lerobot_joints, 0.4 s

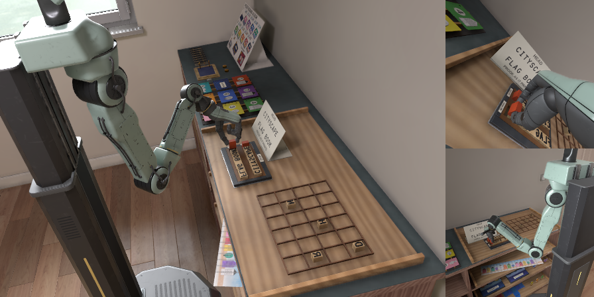R joints -46 6 123 -33 -104 27, 456 246 913, 1 -18 -98, 100 2 0, 10, tips 20 36 148, 21 78 150, 8 54 76, -13 51 68. Torso joints 644. Base. Camera 280 -1024 1802, 9 81 -58, 98 -19 -12
{"j1.pos": -46.4, "j2.pos": 5.5, "j3.pos": 123.4, "j4.pos": -33.1, "j5.pos": -104.1, "j6.pos": 26.6, "grip.pos": 9, "thumb_x.pos": 19.7, "thumb_y.pos": 36.0, "thumb_z.pos": 148.4, "index_x.pos": 20.5, "index_y.pos": 77.5, "index_z.pos": 149.8, "middle_x.pos": 8.1, "middle_y.pos": 53.7, "middle_z.pos": 75.6, "ring_x.pos": -13.3, "ring_y.pos": 50.7, "ring_z.pos": 67.5, "t1.pos": 643.8, "forward.pos": 0.0, "left.pos": 0.0, "turn_left.pos": 0.0}

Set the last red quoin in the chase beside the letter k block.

{"j1.pos": -46.4, "j2.pos": 4.1, "j3.pos": 122.1, "j4.pos": -32.7, "j5.pos": -101.7, "j6.pos": 28.2, "grip.pos": 0, "thumb_x.pos": 20.7, "thumb_y.pos": 47.6, "thumb_z.pos": 145.7, "index_x.pos": 22.5, "index_y.pos": 66.1, "index_z.pos": 147.0, "middle_x.pos": 8.1, "middle_y.pos": 53.7, "middle_z.pos": 75.5, "ring_x.pos": -13.3, "ring_y.pos": 50.7, "ring_z.pos": 67.4, "t1.pos": 643.8, "forward.pos": 0.0, "left.pos": 0.0, "turn_left.pos": 0.0}
